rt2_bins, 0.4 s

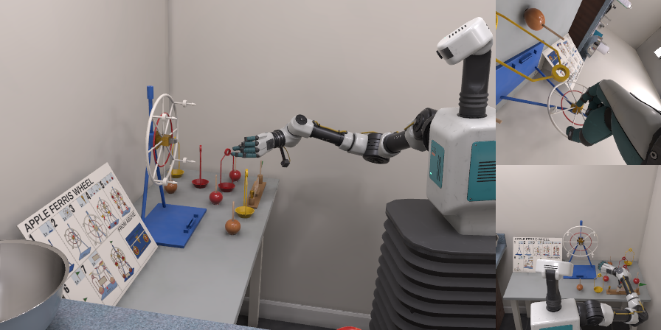R 622 -419 230, 99 -7 -13, 7 100 0, 25, tips 15 20 125, 15 77 125, 6 43 74, -10 40 66, -21 39 60. Base. Camera 604 1148 738, -2 -94 -34, -100 0 4

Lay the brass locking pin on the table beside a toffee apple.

0 75 87 71 131 174 122 238 129 139 125 129 116 125 128 128 126 128 128 126 128 128 127 128 128 128
